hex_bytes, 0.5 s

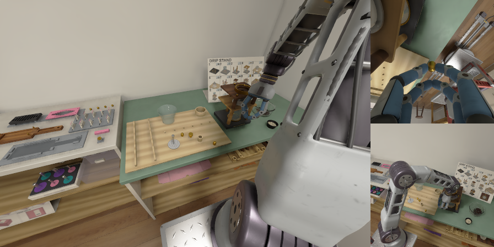R 291 357 439, -23 94 -24, 74 1 -67, 11, tips 19 -14 146, 18 13 147, -18 5 144, -18 -6 143. Head -18 43. Camera 1313, 0 68 74, 100 0 0

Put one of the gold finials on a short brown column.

8265EF2F87CB81177AFFF800800800800800800800800800800800800800800
